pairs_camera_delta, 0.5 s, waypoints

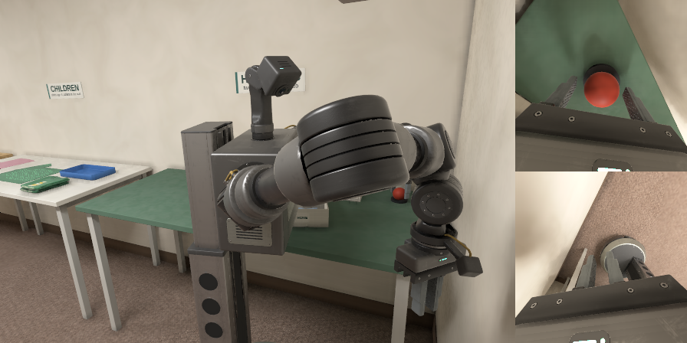R 302 241 580, 5 96 29, -94 14 -31, 20. L 659 99 1487, 5 96 28, 26 26 -93, 84. Base. Camera 594, -5 -96 -29

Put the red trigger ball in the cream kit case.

L: position x=+0 y=+0 z=+0 rotation rx=+0.3 ry=+0.0 rz=+0.0 grip=-65
